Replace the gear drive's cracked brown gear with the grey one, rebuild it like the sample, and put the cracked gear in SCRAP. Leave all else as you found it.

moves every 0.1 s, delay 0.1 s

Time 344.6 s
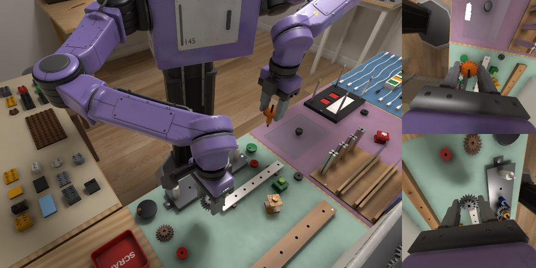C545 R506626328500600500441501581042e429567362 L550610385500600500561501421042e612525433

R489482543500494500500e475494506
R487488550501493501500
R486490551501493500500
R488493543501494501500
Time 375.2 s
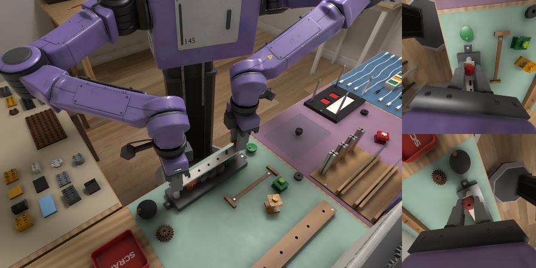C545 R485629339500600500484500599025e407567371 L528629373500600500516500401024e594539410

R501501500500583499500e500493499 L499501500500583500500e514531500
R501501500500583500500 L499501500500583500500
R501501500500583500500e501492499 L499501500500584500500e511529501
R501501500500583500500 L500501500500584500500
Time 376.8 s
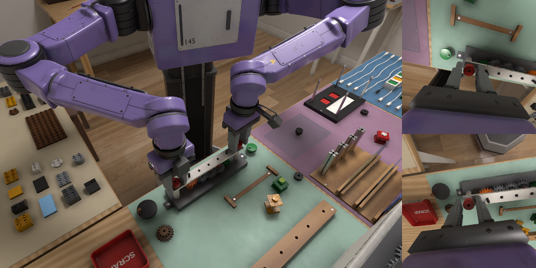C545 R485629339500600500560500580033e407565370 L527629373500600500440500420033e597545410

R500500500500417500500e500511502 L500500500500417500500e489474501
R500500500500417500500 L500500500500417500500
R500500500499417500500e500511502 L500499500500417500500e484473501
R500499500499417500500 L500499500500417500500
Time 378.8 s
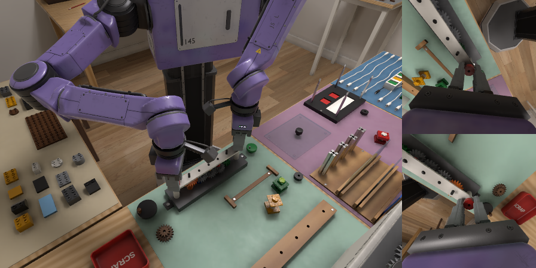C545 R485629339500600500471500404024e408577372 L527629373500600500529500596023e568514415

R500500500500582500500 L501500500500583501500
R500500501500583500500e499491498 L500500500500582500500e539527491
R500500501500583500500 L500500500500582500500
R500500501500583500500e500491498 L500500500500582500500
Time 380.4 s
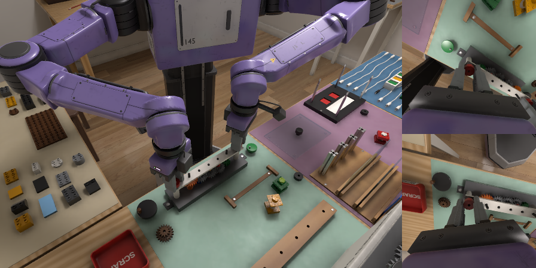C545 R484629339500600500567500574024e407564370 L528629372500600500432500426023e598548411

R501500500500583499500e500491499 L500500501500583500500e507526501
R501500500500583499500 L500500501500583500500
R500500500500579500500e501492499 L500500501500579500500e504525500
R500500500500558500500 L500500501500558500500
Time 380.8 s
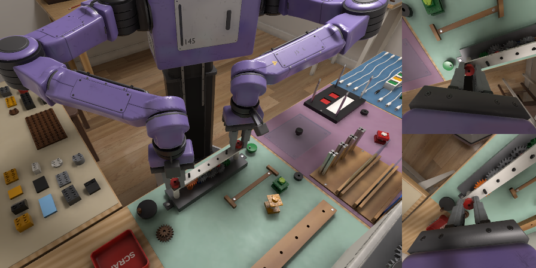C545 R485629340500600500598500483024e408561370 L527629372500600500402500518023e600556411

R500500500500534500500 L500500501500534500500
hold
hold
hold
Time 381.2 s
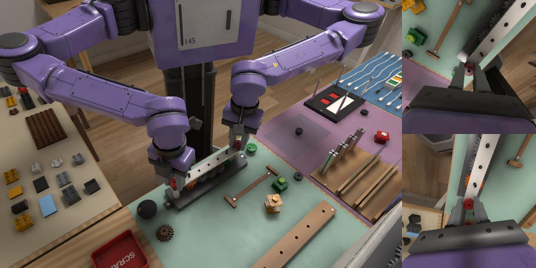C545 R485629340500600500589500455024e408560370 L527629372499600500411499545023e601559411

hold
R500500500500475500510 L501500501500475499510
R500500500500450500509e499507501 L501500501500450499500e496486498
R500500500500430500500 L500500501500429499500
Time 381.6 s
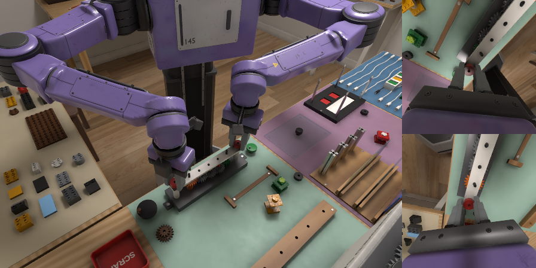C545 R485629339500600500594500465034e408561370 L528629373500600500407500536033e600557411

R500500500500422500500e498512502 L500500500500421500500e494479498
R500500500500418500500 L500499500500418500500
R500500500500417500500e499511502 L500499500500417500500e492475499
R500500500500417500500 L500499500500417500500
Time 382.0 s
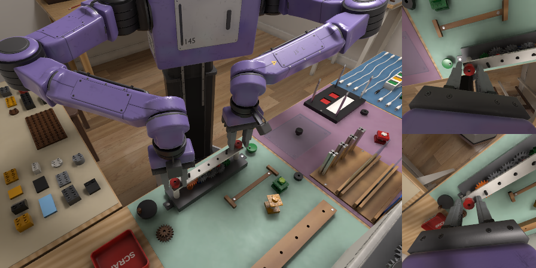C545 R485629339500600500583500555033e407564370 L528629373500600500417500445033e598549410

R500500500500417500500e499511502 L500500500500417500500e490477499
R500500500500417500500 L500500500500417500500
R500500500500417500500e499512502 L500500500500417500500e488475500
R500500500500417500500 L500500500500417500500
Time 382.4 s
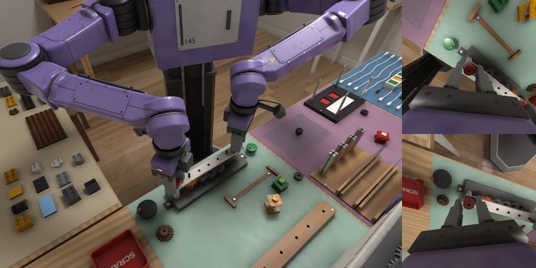C545 R485629339500600500508500600033e407567371 L527629373500600500492500400033e595541410

R500500500500417500500e500511502 L500500500500417500500e485473501
R500500500500417500500 L501499500500417500500
R500500501500417500500e500511502 L501499500501417500500e481471503
R500500500499417500500 L501499500500417500500e479472503
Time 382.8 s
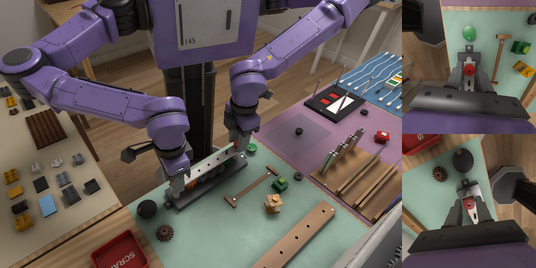C545 R485629339500600500427500569033e407570371 L527629373500600500573500432033e590532411

R500500501500417500500 L500500500500417500500
R500500500500417500500e500510502 L500500500500417500500
R501500500500417500500 L500500500500417500500
R500500500500417500500e500513503 L500500499500417500500e469473507
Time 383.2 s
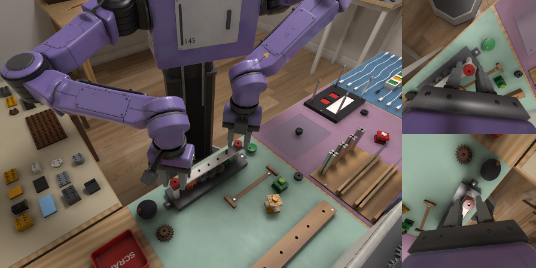C545 R485629339500600500400500497033e407573372 L527629373500600500600500503033e581523412

R500499500500417499500 L500499499500417500500
R500500500500417500500e500513503 L500499500500417500500e466477508
R500500500500417500500 L500499500500417500500
R500500500500417500500e501512503 L501500500500417500500
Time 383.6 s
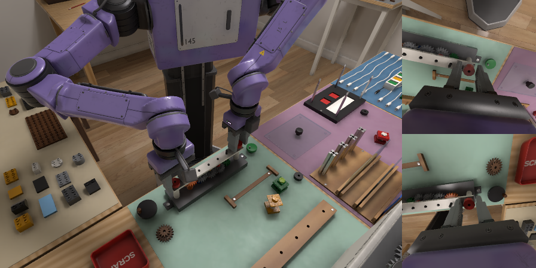C545 R485629339500600500450500413033e408577372 L527629373500600500550500587033e570515414

R500500500500425500467 L501500500500425500467
R500500500500467500500 L501500499500467500500e485493504
R500500500500515500500e499499500 L500499500500516500500
R500500500500554500500 L500500500500555500500
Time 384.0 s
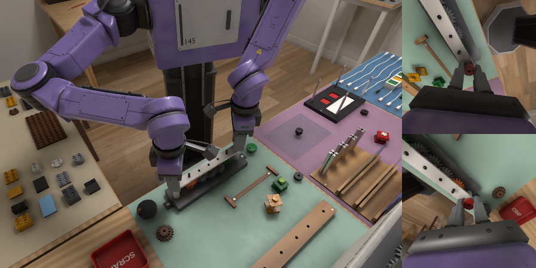C545 R485629339500600500497500400024e408579373 L527629373500600500503500600025e564512416

R500500500500573500500e498492498 L500500500500574500500e537518491
R500500500500580500500 L500500500499580500500
R500500500500582500500e499491498 L500500500500582501500e540525491
R500500500500583500500 L500500500500583501500e539527492
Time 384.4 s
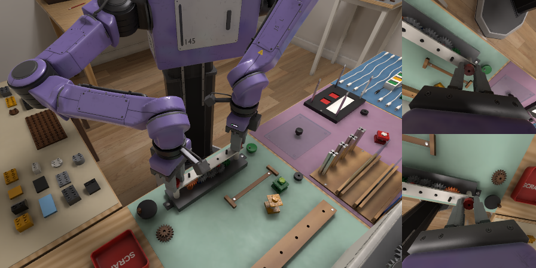C545 R485629339500600500433500426024e408575372 L528629373500600500567499574025e574518413

R500500500500583500500 L500500500500583501500
R500500500500583500500e499490498 L500500500500583501500e534531493
R500500500500583500500 L500500500500583501500
R500500500500583500500e499491499 L500500500500583501500e530532496
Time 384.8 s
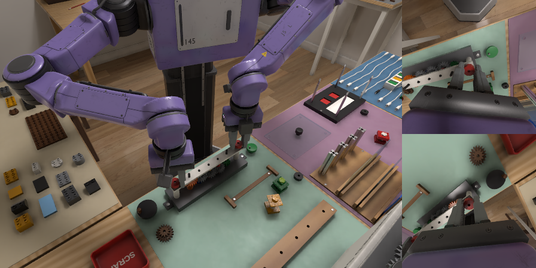C545 R485629339500600500400500506024e407572371 L528629373501600500600499493025e585527411

R500500500500583500500 L500500500500582501500
R500500500500583500500e499491499 L500500500500582501500e524532498
R500500500500583500500 L500500500500582501500
R500500500500584500500e500492499 L500500500500583500500e519532499
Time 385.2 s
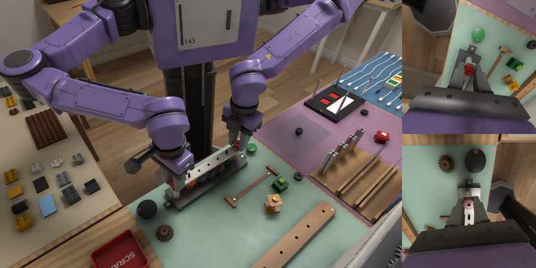C545 R485629339500600500443500582024e407569371 L528629373500600500557500418025e592536410

R500500500500584500500 L500500500500583500500
R500500500500583500500e500492499 L500500500500583500500e515530500
R500500500500583500500 L500500500500583500500
R500500500500583500500e500491499 L500500500500583500500e512529501
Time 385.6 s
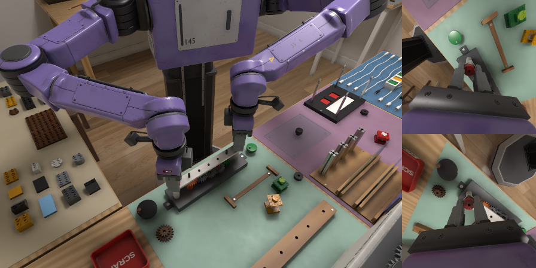C545 R485629339500600500529500596024e407566370 L528629372500600500472500404025e597545410

R500500500500583500500 L500500500500583500500
R500500500500583500500e501491499 L500500500500583500500e507526501
R500500500500583500500 L500500500500583500500e507524502
R500500500500583500500 L500500500500583500500e506525502
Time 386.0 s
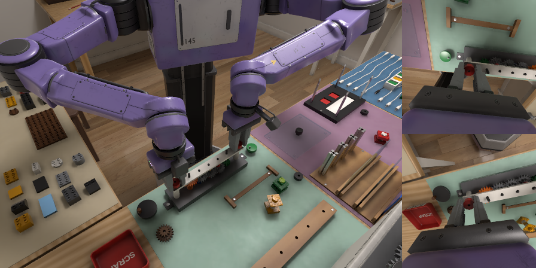C545 R485629339500600500593500537024e407563370 L528629372500600500407500463025e599553411

R500500500500575500500 L500500500500575500500
R500500500500534500500 L500500500500533500500e503511501
R500500500500485500510e500501500 L500500500500485500510
R500500500500446500509 L500500500500446500508
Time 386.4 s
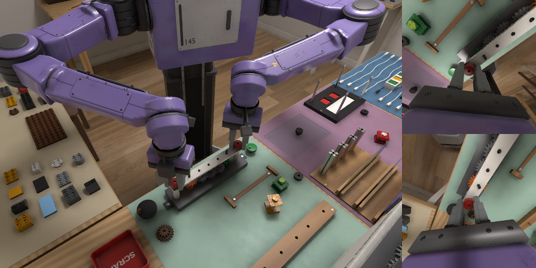C545 R485629339500600500596500473027e408561370 L527629372500600500404500527025e600558411

R500500500500427500500e499512501 L500500500500427500500e495478498
R500499500500420500500 L500499501501420500500
R500500500500418500500e499512501 L500499501501418500500e492475498
R500500501500417500500 L500499500501417500500
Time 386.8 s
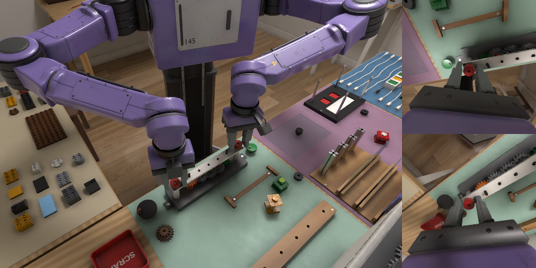C545 R485629339500600500583500555033e407564370 L527629373500600500417500444033e599550411

R500500501500417500500e499512502 L501500500500417500500e490475499
R500499500499417500500 L501500500500417499500
R500500500499417500500e500512502 L500500500500417500500e488475500
R500500500499417500500 L500499500500417500500
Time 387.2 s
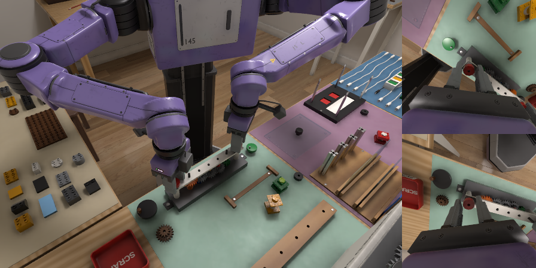C545 R485629339500600500519500598033e407567371 L528629373500600500481500402033e595542410

R500500500500417500500e500511502 L500499500500417500500e485474501
R500500500500417500500 L500499500501417500500
R500500500500417500500e501511502 L500500500501417500500e481473502
R500500500499417500500 L500500500500417500500
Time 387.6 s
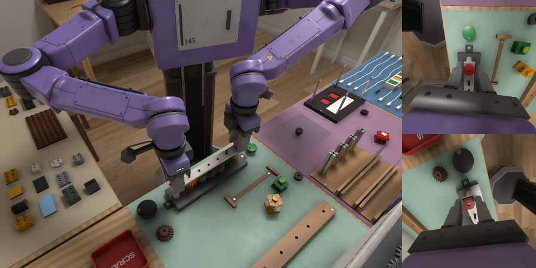C545 R485629339500600500435500576033e407570371 L527629373500600500565500424033e590533411

R500500500499417500500e501512502 L501500500500417500500e477472504
R500500500499417500500 L500499500500417500500
R500500501500417500500e501512502 L501499500500417500500e473473505
R500500501500417500500 L501499500500417500500
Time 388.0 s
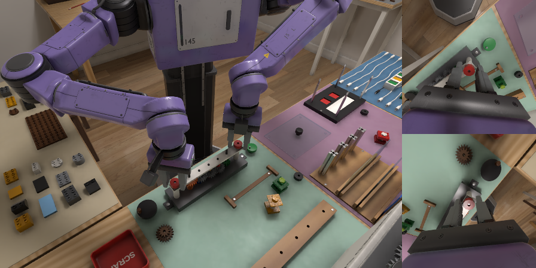C545 R485629339500600500400500497033e407574372 L527629373500600500600500504033e582524412

R500500500500417500500e501511502 L501500500500417500500e468475507
R500500500500417500500 L500500500500417500500
R500500500500417500500e502512503 L500500500500417500500e463478509
R500500500500417500500 L500500500500418500500
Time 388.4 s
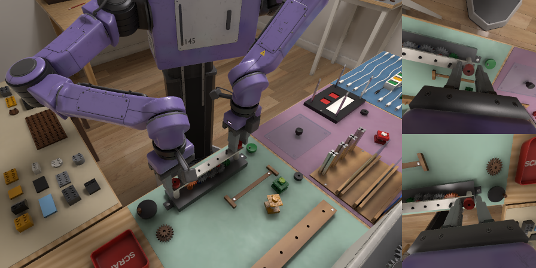C545 R485629339500600500441500420033e408577372 L527629373500600500559500581033e571516414

R500500500500421500500e502512503 L500499499500422500500e464483509
R500500500499442500500 L501499499500442500500
R500500500500466500500
L501500500
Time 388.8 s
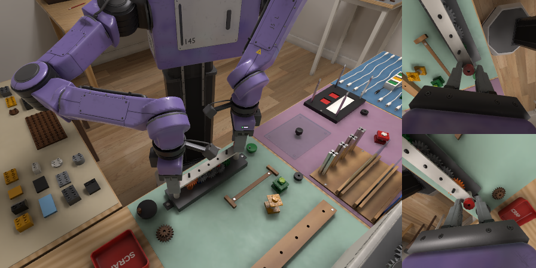C545 R485629339500600500514500401033e408580373 L527629373500600500486500599033e562511417

hold
L500500500500499500500
hold
R500499500500504500467 L500500500500504500467
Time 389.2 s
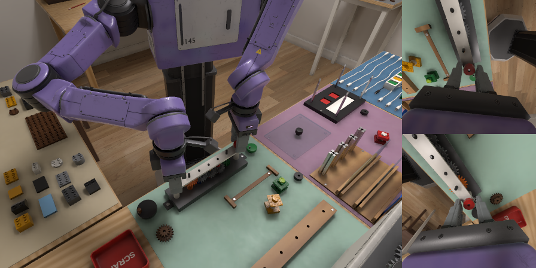C545 R485630339500600500522500402033e408580373 L528629372500600500478500598033e561511417

R500500500500525500500 L500500500500525500500
R501500500500550500500e498494499 L500500501500549500500e524511494
R501500500500569500500 L500500500500569500500
R501500500500578500500e498492498 L500500500500578500500e539520490
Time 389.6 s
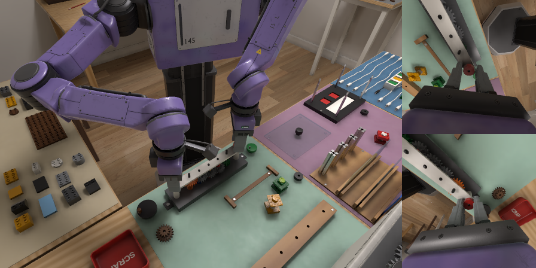C545 R485629339500600500481500402024e408578373 L527629373500600500518500598025e566513415

R500500500500581500500 L500500500500581500500
R500500500500583500500e499491498 L500500500500582500500e540526490
R500500500500583500500 L500500500500583500500
R500500500500583500500e499491498 L500500500500583501500e536530493
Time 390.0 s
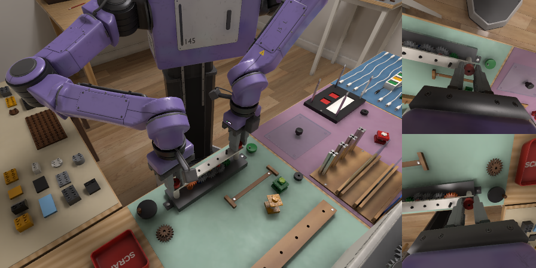C545 R485630339500600500412500452024e407575372 L527629373500600500588500548025e578521412

R500500500500583500500 L500500500500583501500
R500500500500583500500e500491498 L500500500501583500500e530532495
R500500500500583500500 L500500500500582500500
R500500500500583500500e500491498 L500500500500582500500e525531497
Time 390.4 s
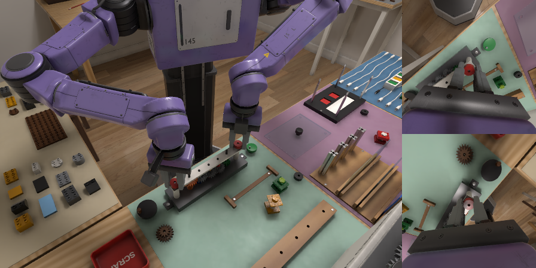C545 R485630339500600500408500539024e407571371 L528629373500600500592500461025e588530411

R500500500500583500500 L500500500500583500500
R500500500500583500500e500492498 L500500500500583500500e519531498
R500500500500583500500 L500500500500583500500
R500500500500583500500e501492499 L500500500500583500500e514530499
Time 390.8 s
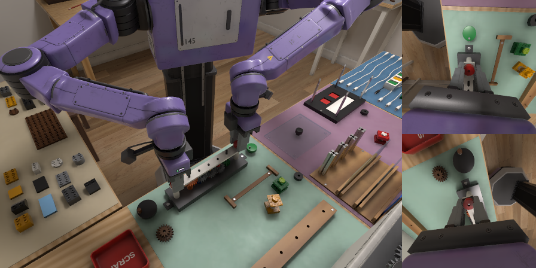C545 R485630339500600500484500599024e407568371 L528629373500600500516500401025e594539410

R500500500500584500500 L500500500500583500500
R500500500500584500500e501492499 L500500500500583500500e511529500
R500500500500583500500 L500500500500583500500
R500500500500583500500e501491499 L500500500500583500500e508527501
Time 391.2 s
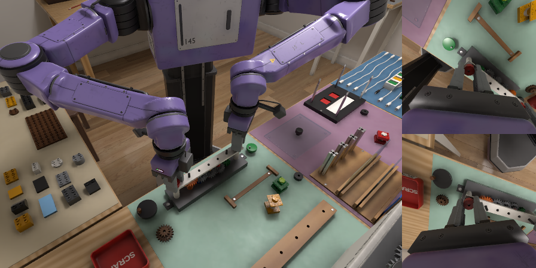C545 R485630339500600500568500574024e407565370 L528629372500600500432500426025e598548410

R500500500500583500500 L500500500500583500500e507526501
R500500500500583500500 L500500501500583500500e507526502
R500500500500583499500 L500500501500583500500
R500500500500575499500 L500500501500575500500e504522501
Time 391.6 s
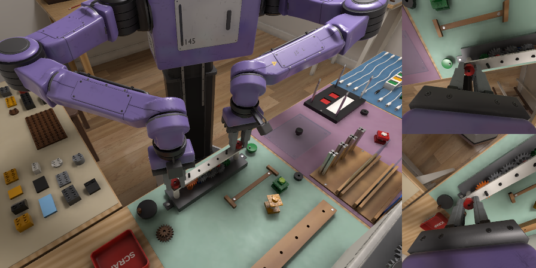C545 R485630339500600500600500493024e408562370 L527629372500600500400500507025e600555411

R500500500500534499500e500495500 L500500501500533500500
R500500500500485500510e499504501 L500500501500485500510
R500500500500446500500 L500500501500446500508e496486498
R500500500500427500500 L500500500500427500500
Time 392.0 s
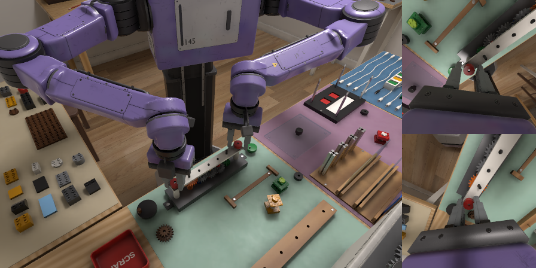C545 R485630339500600500600500494034e408562370 L527629373500600500400500506034e600556411

R500500501500420500500e498510502 L500501500501420500500e493477498
R500499501500418500500 L500500500501418500500e492476498
R501499501500417500500 L500500500500417500500
R500499500500417500500e499510502 L501499500500417500500e490475499
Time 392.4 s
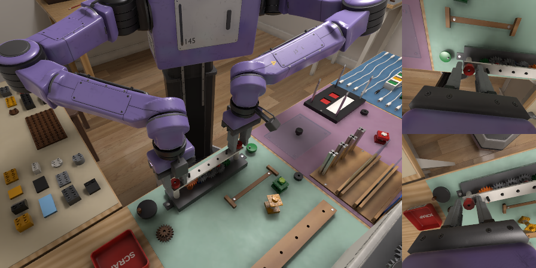C545 R485630339500600500569500573034e407565370 L527630373500600500431500427033e598549410

R500500500500417500500 L500499500500417500500
R500500500500417500500e499512502 L500500500500417500500e489475500
R500500500500417500500 L500500500500417500500
R500500500500417500500e500511502 L500500500501417500500e486474501
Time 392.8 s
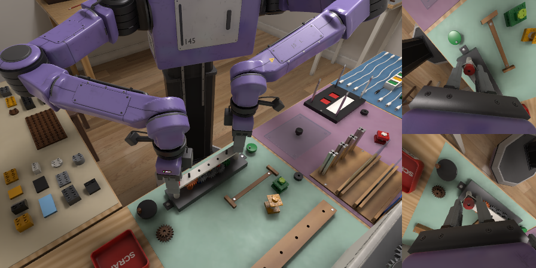C545 R485630340500600500486500599034e407568371 L527630373500600500514500401033e594540410

R500500500500417500500 L501499500501417500500e484473501
R500500500500417500500 L500499500500417500500
R500500500499417500500e500511502 L500499500500417500500e480472503
R500500500499417500500 L500500500500417500500
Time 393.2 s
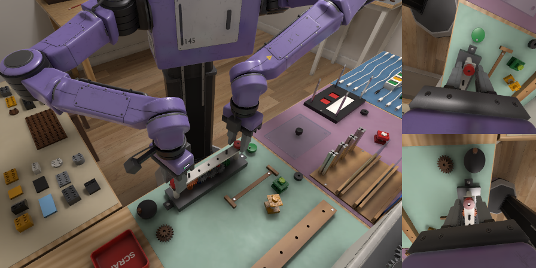C545 R485630339500600500414500551034e407571371 L527630373500600500586500450033e589531411

R500500500500417500500e500512503 L500500500500417500500e476473504
R500500500500417500500 L500499500500417500500
R500500500500417500500e501512503 L501499500500417500500e470473506
R500500500500417500500 L501500500500417500500
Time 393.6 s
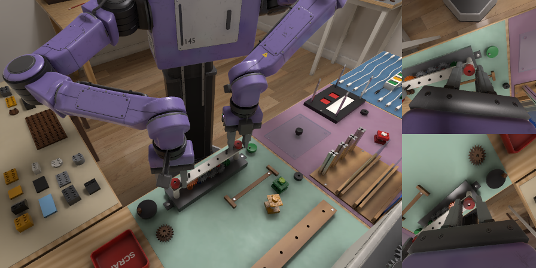C545 R485630339500600500407500464034e407574372 L527630373500600500593500536033e580522412

R500500500500417500500e501512503 L501500500500417500500e466476508
R500500501500417500500 L500500500500417500500
R500500500500417500500e501512503 L500499499500417500500
R500500500500425500466 L500499499500425500467
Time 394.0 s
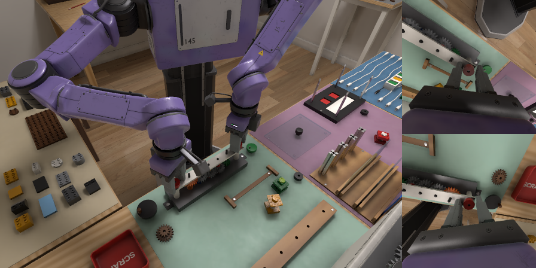C545 R485630339500600500470500404034e408578373 L527630373500600500529500596033e569515415

R500500500500467500500 L501499499500467500500e486493504
R500500500500515500500e500499500 L501500500500516500500
R500500500500554500500 L501500500500555500500
R500500500500573500500e498491498 L501500500500573500500e537519491
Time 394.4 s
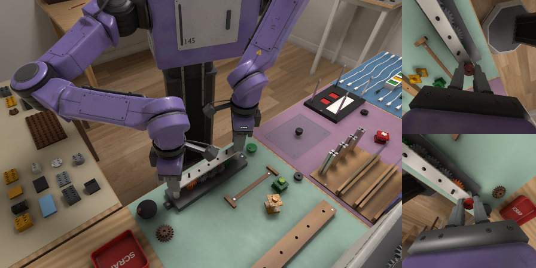C545 R485630339500600500481500402023e408578373 L527630373500600500519500598024e567514415

R500500500500580500500 L501500500500580500500
R500500500500582500500e498491498 L501500500500582500500e540527492
R500500500500583499500 L501500500500583500500
R500500501500583499500e499491499 L500500500500583501500e536530494
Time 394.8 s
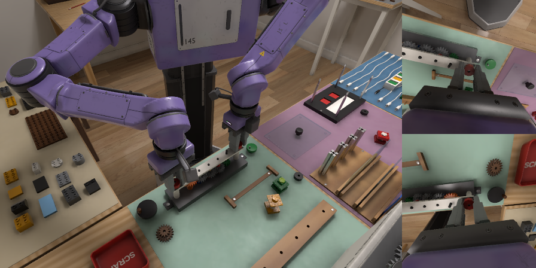C545 R485630339500600500407499462023e408575372 L527630373500600500593500538024e579521412

R500500501500583499500 L500500500500583501500
R500500501500583499500e499491499 L500500500500582500500e529531495
R500500501500583499500 L500500500500582500500
R500500501500583499500e499492499 L500500500500582500500e524532497
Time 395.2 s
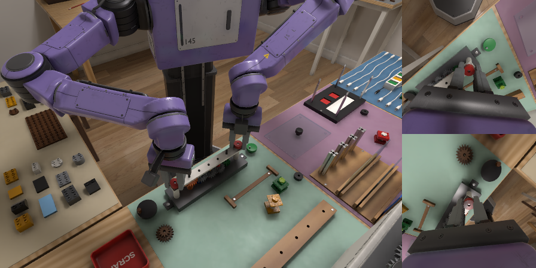C545 R485630339500600500413500549023e407571371 L528630373500600500587500451024e588530411

R501500501500584499500 L500500500500583500500
R501500500500584500500e500492499 L500500500500583500500e519531499
R501500500500583500500 L500500500500583500500
R501500500500583500500e500492499 L499500500500583500500e515530500
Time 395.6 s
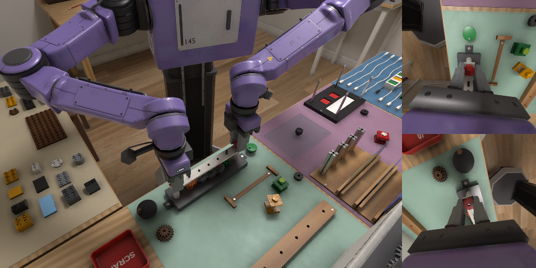C545 R485630339500600500484500599023e407568371 L528630373500600500516500401024e594540410

R501500500500583500500 L499500500501583501500
R501500500500583500500e500492499 L499500500501583501500e511529500
R500500500500583500500 L499500500501583500500
R500500500500583500500e501492499 L499500501500583500500e508526501
